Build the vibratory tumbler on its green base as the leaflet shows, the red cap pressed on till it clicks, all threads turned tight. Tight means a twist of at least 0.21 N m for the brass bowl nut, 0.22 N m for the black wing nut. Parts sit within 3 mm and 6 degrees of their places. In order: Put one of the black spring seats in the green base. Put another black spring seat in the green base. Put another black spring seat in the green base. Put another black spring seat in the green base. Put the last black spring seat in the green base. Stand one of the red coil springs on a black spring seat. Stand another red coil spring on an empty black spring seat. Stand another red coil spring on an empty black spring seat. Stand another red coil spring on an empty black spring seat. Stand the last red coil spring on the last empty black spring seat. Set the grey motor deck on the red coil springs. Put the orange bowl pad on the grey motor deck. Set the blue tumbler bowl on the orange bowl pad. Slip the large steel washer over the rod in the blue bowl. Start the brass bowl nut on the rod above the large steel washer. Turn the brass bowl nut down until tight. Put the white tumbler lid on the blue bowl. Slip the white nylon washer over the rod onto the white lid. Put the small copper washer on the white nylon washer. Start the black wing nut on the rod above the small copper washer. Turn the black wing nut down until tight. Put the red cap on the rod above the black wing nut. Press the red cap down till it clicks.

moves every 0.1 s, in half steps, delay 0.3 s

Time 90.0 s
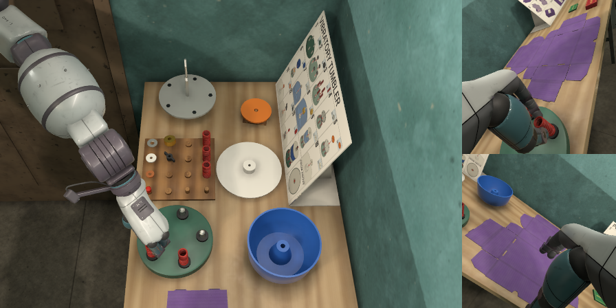C556 R447726273500600500600500507119t521486652i530630654m506630654e383726176 L463756355502600500427501569006t522460653i524423654m509444578e370675456

Lt500501500i500501500
Li500499500
hold
Lt501500500i500499500
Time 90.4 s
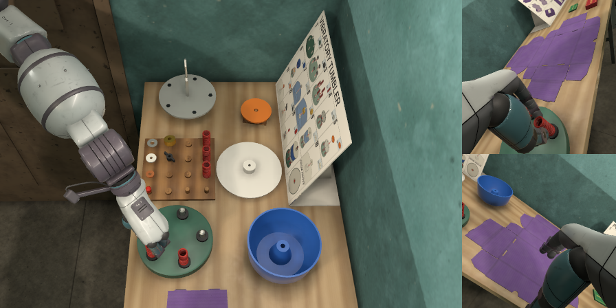C556 R447726273500600500600500507119t521486652i530630654m506630654e383726176 L463756355502600500427501569008t522461653i523423655m509444578e370675456

Lt500501500i500499500
Lt500505500i499495500m500500501
Lt500506500i499494500m500500502
Lm500501505
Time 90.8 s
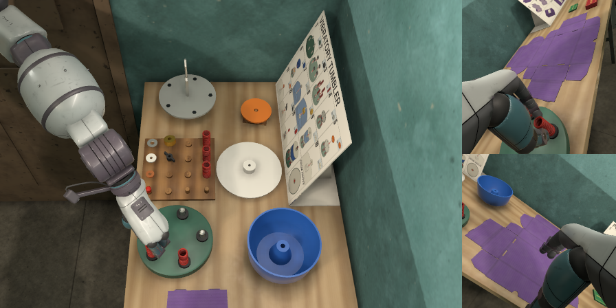C556 R447726273500600500600500507119t521486652i530630654m506630654e383726176 L463756355502600500427501569010t522463653i523421655m509444578e370675456

Lt500502500i500498500m500502509
L500494500m500502506
L500486500m500500503
L500472500m500500503
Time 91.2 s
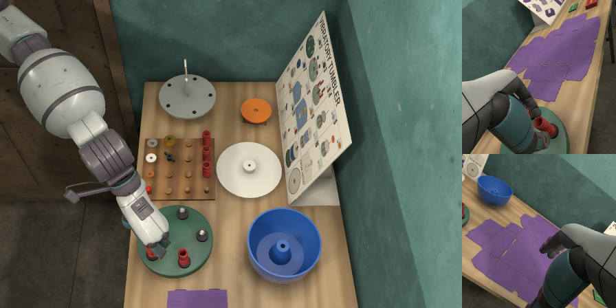C556 R447726273500600500600500507119t521486652i530630654m506630654e383726176 L463756355502600500427501569018t522468653i523415655m509445584e370675456

L500462500
L507462512m500500503
L519472535m500500503
L534488561
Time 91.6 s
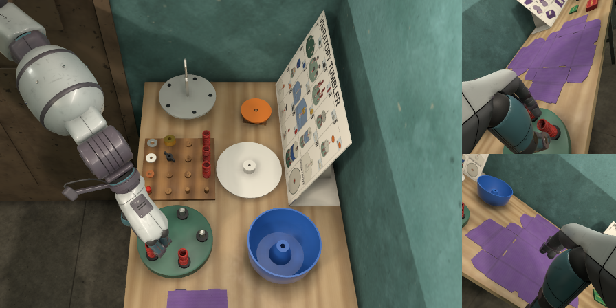C556 R447726273500600500600500507119t521486652i530630654m506630654e383726176 L463751355502600500427501569017t522469653i523415655m509446589e370673457

L544504582m500500503
L549514594e487490509
L550516597500498500500
L552514595
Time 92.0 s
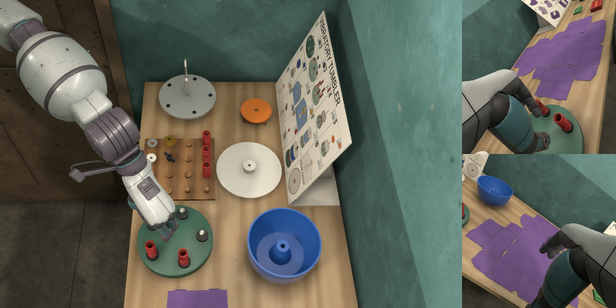C556 R447726273500600500600500507119t521486652i530630654m506630654e383726176 L469748366502600501427501569017t522468653i523415655m509446592e367671459

L552514595
L550514595
L549514592e510504495
L545514585
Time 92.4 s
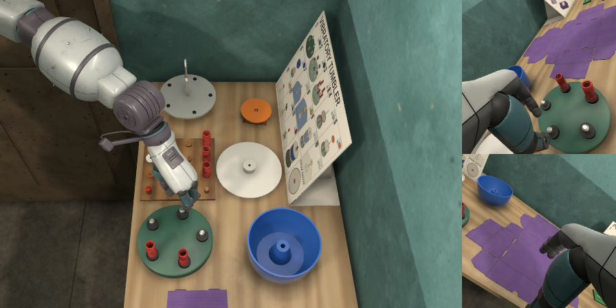C556 R447726273500600500600500507119t521486652i530630654m506630654e383727176 L480751387502600500427501568017t522469653i523415655m509446593e365671460

L542510576
L531514562
L525516547
L518520531
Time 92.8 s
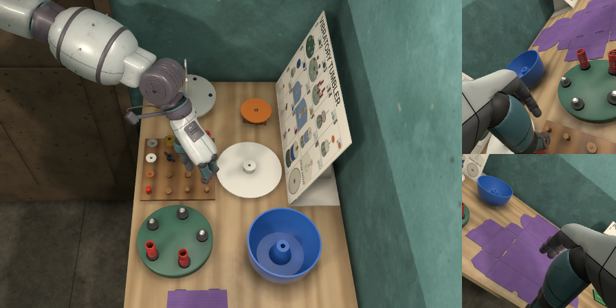C556 R447726273500600500600500507119t521486652i530630654m506630654e383727176 L489754405501600500427501568017t522469653i523415655m509446593e367673458

L510520516
L503516505
L499508502
hold
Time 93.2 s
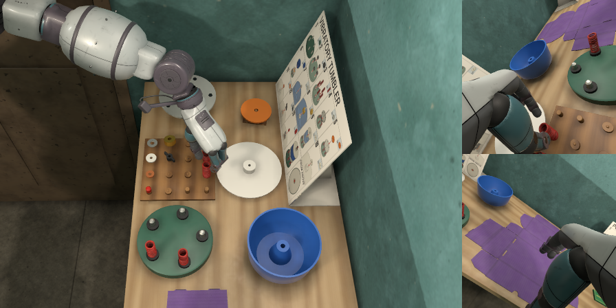C556 R447726273500600500600500507119t521486652i530630654m506630654e383727176 L493758413501600500427501568017t522469653i523415655m509446593e369675457

hold
hold
L498510499
L498518499502500501500
